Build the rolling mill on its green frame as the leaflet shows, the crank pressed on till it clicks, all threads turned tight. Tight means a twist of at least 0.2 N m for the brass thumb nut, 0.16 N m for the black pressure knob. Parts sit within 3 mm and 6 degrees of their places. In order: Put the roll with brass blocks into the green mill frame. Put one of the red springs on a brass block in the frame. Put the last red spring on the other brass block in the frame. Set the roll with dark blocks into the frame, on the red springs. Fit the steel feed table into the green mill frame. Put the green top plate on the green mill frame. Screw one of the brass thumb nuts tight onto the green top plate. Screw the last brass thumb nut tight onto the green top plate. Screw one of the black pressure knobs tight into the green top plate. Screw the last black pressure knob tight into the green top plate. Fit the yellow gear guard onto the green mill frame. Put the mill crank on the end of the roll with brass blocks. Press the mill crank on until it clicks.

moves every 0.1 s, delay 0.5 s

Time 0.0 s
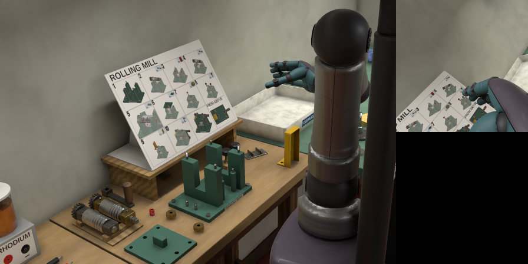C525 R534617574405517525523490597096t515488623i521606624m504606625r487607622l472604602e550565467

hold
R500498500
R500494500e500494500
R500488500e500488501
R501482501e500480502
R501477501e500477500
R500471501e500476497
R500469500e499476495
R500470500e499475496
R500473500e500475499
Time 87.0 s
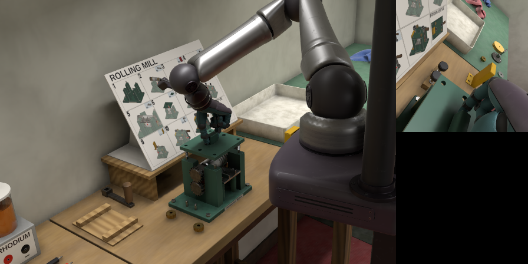C525 R491658569500600500563501578018t515524624i516568625m506545562r490543556l478542551e552568569

R501502499
hold
hold
R501497499
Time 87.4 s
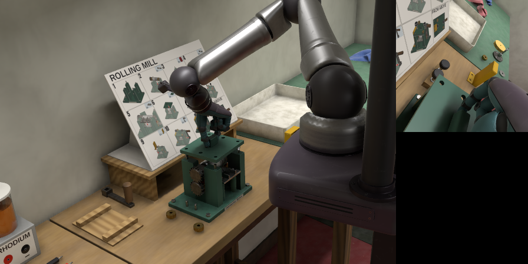C525 R491660569500600499563501578017t515524624i517568625m506545562r490543556l478542551e552569570

R501492498e500500499
R501487498t506537485
R501484498
R501485499
hold
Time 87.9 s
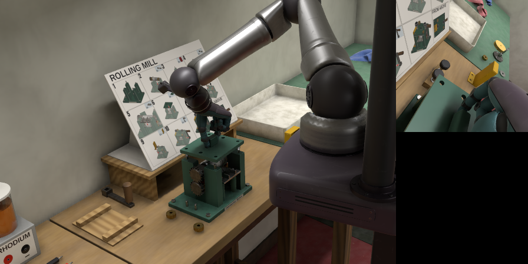C525 R491660569500600499563501578017t515524624i517568625m506545562r490543556l478542551e552569569

hold
hold
hold
hold
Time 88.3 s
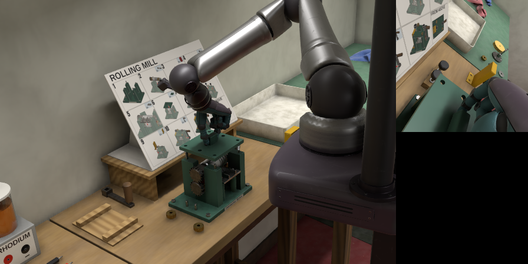C525 R491657569500600499563501578017t517524624i517568625m506545562r490543556l478542551e553568569

hold
R501496498
hold
hold
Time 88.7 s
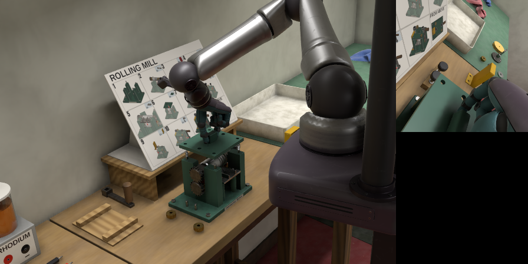C525 R491657569500600499563501578017t517524624i517568625m506545562r490543556l478542551e553568569

hold
R500497499500500499500
R501500499
R501502499500500498500
R501502499
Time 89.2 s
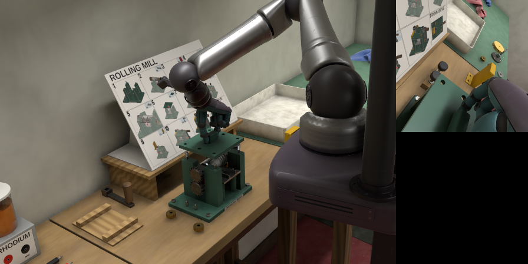C525 R492657569500600499563501578017t517524624i517568625m506545562r490543556l478542551e553568569

R501502499
R501502499
R501502499e499507502
R500502499e498507502
Re498505502
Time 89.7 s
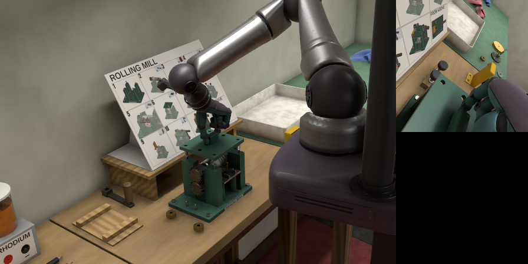C525 R492658569501600498563500578017t517524624i517568625m506545562r490543556l478542551e551569569

hold
hold
hold
R502498499
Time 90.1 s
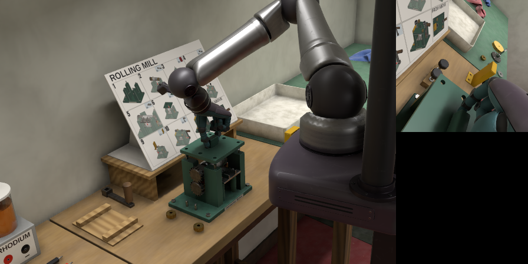C525 R492661569502600498563500578018t517524624i517568625m506545562r490543556l478542551e551571570

R502501499
R502504499
R501505499
R501505499
R501504499
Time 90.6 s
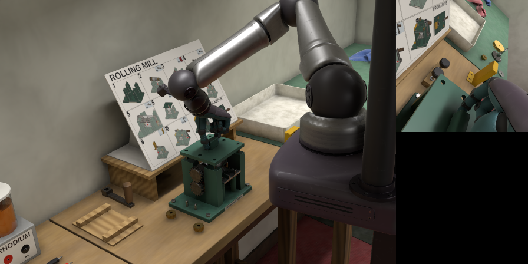C525 R492662569502600498563500578018t517524624i517568625m506545562r490543556l478542551e551571570

R500502498
hold
hold
R501501499t503528491i503472490
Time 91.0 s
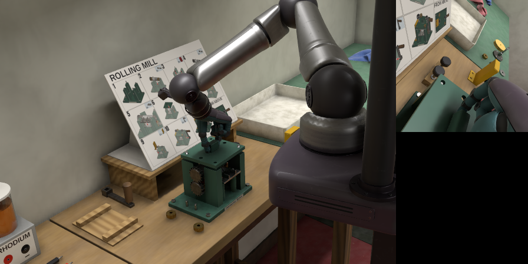C525 R492665569502600498563500578018t517524624i517568625m506545562r490543556l478542551e550573571

Rt501510498i500490498
Rt500499500i500501500
Rt500497500i500503500
Rt500495500i500505500
Rt499493500i499508500m500499505r500499502l500499501
